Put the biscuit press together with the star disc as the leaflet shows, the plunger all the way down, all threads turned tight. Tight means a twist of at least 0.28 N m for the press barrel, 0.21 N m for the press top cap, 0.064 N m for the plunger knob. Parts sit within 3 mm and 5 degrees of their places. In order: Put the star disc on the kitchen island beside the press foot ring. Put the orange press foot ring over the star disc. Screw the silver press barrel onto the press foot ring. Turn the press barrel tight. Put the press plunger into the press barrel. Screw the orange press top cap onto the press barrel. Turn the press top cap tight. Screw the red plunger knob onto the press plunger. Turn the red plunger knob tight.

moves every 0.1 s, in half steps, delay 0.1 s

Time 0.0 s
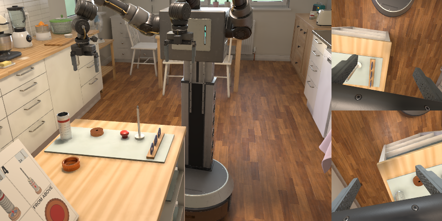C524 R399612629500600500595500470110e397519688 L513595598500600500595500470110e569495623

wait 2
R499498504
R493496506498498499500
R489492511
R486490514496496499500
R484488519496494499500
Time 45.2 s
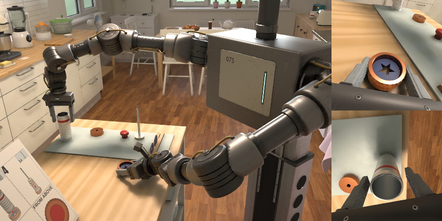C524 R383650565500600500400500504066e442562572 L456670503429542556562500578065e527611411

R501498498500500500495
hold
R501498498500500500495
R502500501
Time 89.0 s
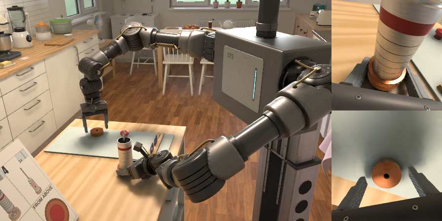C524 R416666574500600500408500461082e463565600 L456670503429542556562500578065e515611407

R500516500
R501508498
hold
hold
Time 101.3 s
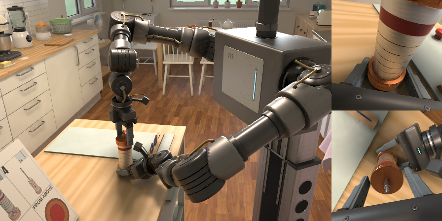C524 R458640502500600500557500418069e456548559 L456670503429542556562500578065e515611407

R500500500500402500500e504484495
R500500500502386501500
R500500500502384501500
R501498498500384500500
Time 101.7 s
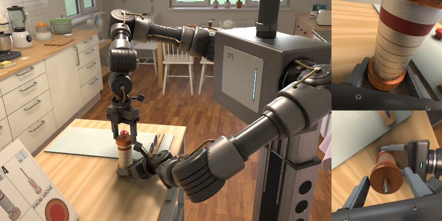C524 R458640502500600500590500457069e456546558 L456670503429542556562500578065e515611407

R501498498500384500500e504484495
R500500500500384500500
R500500500500384500500
R498500499500384500500e506486491
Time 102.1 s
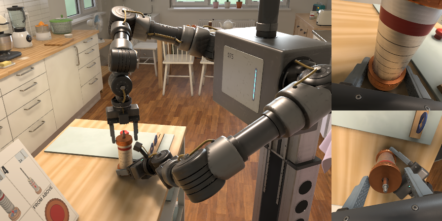C524 R458640502500600500595500531069e457544557 L456670503429542556562500578065e515611407

R498498499500384500500
R500500500500386500500
R500498500500386500500e507480494
R500500500500384500500
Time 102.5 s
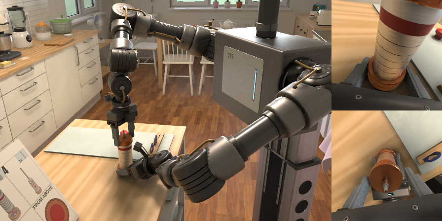C524 R458640502500600500548500588069e458541556 L456670503429542556562500578065e515611407

R500498500500384500500
R500500500500384500500
R500500500500384500500
R500500500500384500500e507484488
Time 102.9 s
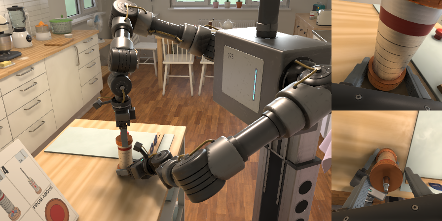C524 R458640502500600500475500597069e459538555 L456670503429542556562500578065e515611407

R500500500500384500500
R501498498500384500500e500500500
R502500501500394500500
R500500500500408500500
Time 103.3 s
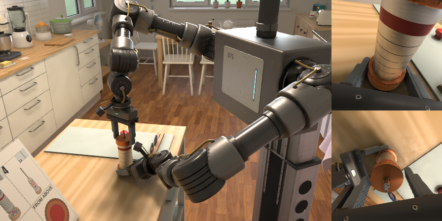C524 R458640502500600500415500553069e460536553 L456670503429542556562500578065e515611407

R500500500500432500495
R501498498500464500500
hold
R500500500500500500495
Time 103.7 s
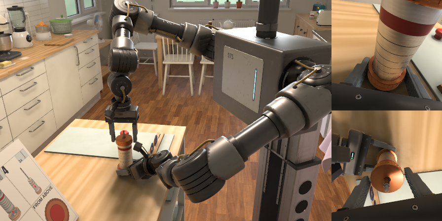C524 R458640502500600500400500509064e460536553 L456670503429542556562500578065e515611407

hold
R502500501500500500495
hold
R502500501500500500495
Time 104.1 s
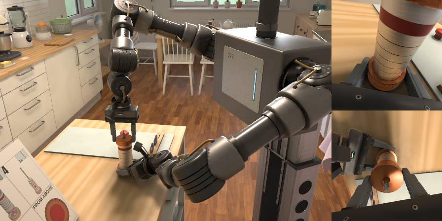C524 R458640502500600500400500508059e460536553 L456670503429542556562500578065e515611407

R500500500500522500500
R500500500500564500500
R500500500500598500500e495512507
R500500500500614500500
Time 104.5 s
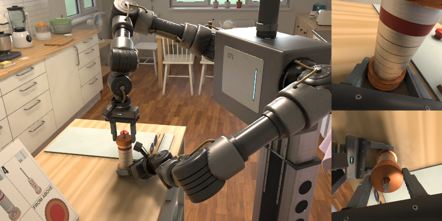C524 R458640502500600500405500532059e459537554 L456670503429542556562500578065e515611407

R502502501500616500500
R502500501500618500500e494512509
R502500501500616500500
R500502500500616500500
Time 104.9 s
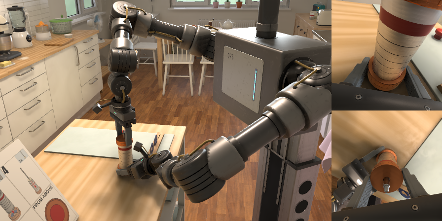C524 R458640502500600500453500588059e458540555 L456670503429542556562500578065e515611407

R500502500500616500500
R502502501500618500500e496514505
R502502501500618500500
R502502501500618500500
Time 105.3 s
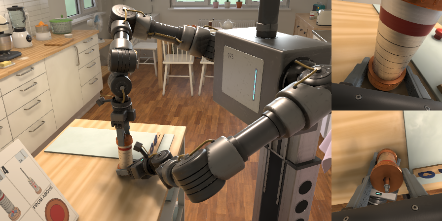C524 R458640502499600500527500596059e457543556 L456670503429542556562500578065e515611407

R500502500500616500500
R500502500501616498500e495516502
R500502500501616498500
R502502501500616500500
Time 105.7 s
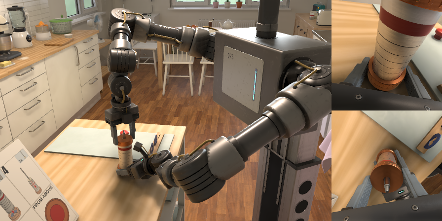C524 R458640502500600500586500552059e456546557 L456670503429542556562500578065e515611407

R502502501500616500500e497514503
R502502501500616500500e500500500
R500502500500618500500e503486499
R502502501500618500500
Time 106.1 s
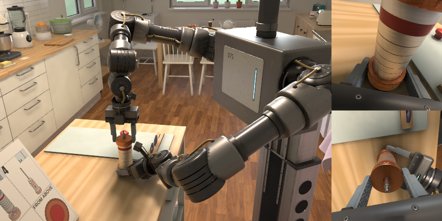C524 R458640502499600500598501479059e456548558 L456670503429542556562500578065e515611407

R502502501500610500500
R500502500500594500500
R500502500498566499500e499506502
R500500500500536500500
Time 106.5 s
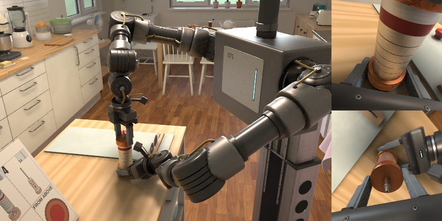C524 R458640502499600500563501422059e456548558 L456670503429542556562500578065e515611407

R502500501500512500500
hold
hold
R500500500500500500510
hold
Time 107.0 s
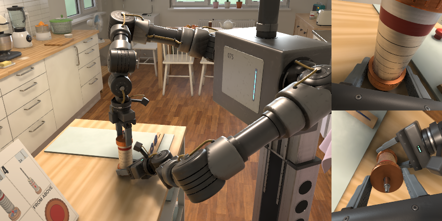C524 R458640502499600500555500417059e456548558 L456670503429542556562500578065e515611407

hold
hold
R501500498501476498500
R501500498501436498500
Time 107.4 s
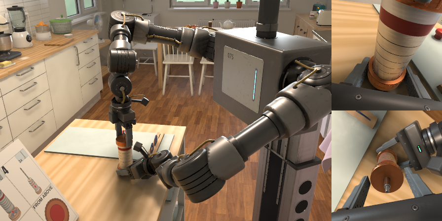C524 R458640502499600500555501417069e456548558 L456670503429542556562500578065e515611407

R500500500500402500500
R502500501500388500500e503484497
R502500501500384500500
R500498500500382500500
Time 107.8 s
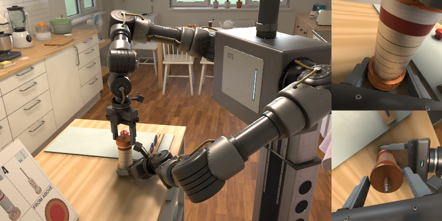C524 R458641502500600500589500455069e456547557 L456670503429542556562500578065e515611407

R500498500500382500500
R500500500500384500500e506484491
R500500500500384500500
R500500500500384500500
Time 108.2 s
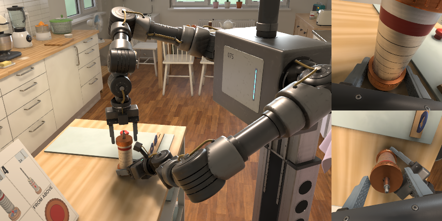C524 R458640502500600500596500529069e457544557 L456670503429542556562500578065e515611407

R500498500500384500500e506486491
R500500500500384500500
R500498500500384500500
R502500501500384500500e507480494
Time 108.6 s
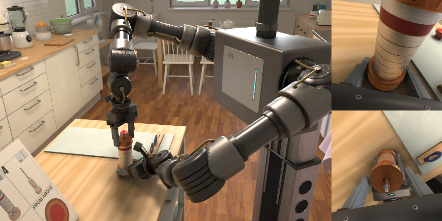C524 R458640502500600500549500587069e458541555 L456670503429542556562500578065e515611407

R502500501500382500500
R501500498500382500500
R501498498500382500500
R500500500500384500500
